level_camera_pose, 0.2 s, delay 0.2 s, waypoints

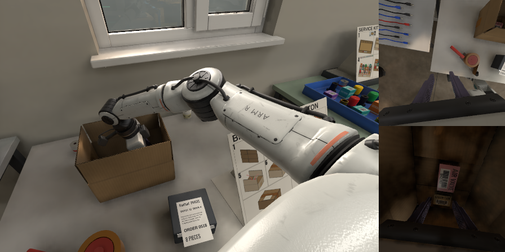R -137 539 442, 32 94 11, -34 0 94, 67. L -416 242 -4, 0 100 0, 78 0 63, 49. Base. Head -38 40. Camera 579, 0 65 76, 100 0 0
R466635361532594511466500594067 L396561249500600500578500563049 B500500500 E500500

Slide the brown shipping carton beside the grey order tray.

R466616361532594511466500594063 L396560249500600501578500563049
